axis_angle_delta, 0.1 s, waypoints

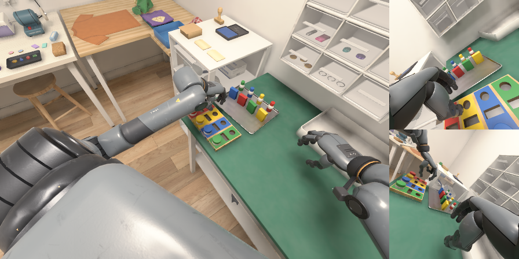R 494 -144 136, 24 20 -95, 73 60 32, 44, tips 17 17 124, 26 77 125, 6 77 125, -15 77 121. L 562 210 92, 12 -6 -99, -94 30 -13, 36, tips 17 -21 123, 26 -73 125, 6 -74 124, -13 -40 67. Base. Camera 111 37 610, 48 29 -83, 52 -85 0

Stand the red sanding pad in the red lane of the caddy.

right position: 0.1 0.0 -0.1; rotation: 0.15 0.09 -0.98 0.3; thumb: 0.0 0.0 0.0; index: 0.0 -0.2 0.0; middle: 0.0 0.0 0.0; ring: 0.0 -0.2 0.0
left position: 3.8 -2.4 0.0; rotation: -0.01 -0.62 -0.78 2.9; gripper: 3.5; thumb: 0.0 -0.1 0.0; index: 0.0 0.1 0.0; middle: 0.0 0.0 0.0; ring: 0.0 0.0 0.0
base: 0.0 0.0 0.0
